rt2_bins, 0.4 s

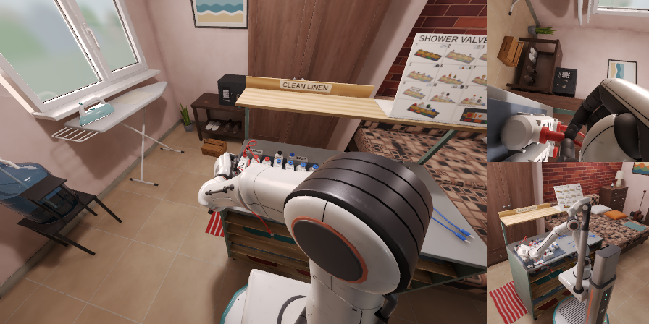R 550 322 970, 69 -49 -53, 64 76 13, 0, tips 26 57 154, 27 74 155, 10 64 89, -14 61 80, -32 59 72. Base. Head 14 43. Camera 21 177 1541, 71 17 -69, 23 -97 0

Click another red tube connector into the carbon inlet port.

0 128 128 128 128 128 128 224 124 93 143 121 164 142 128 126 136 128 125 135 129 126 134 128 128 128 128 128
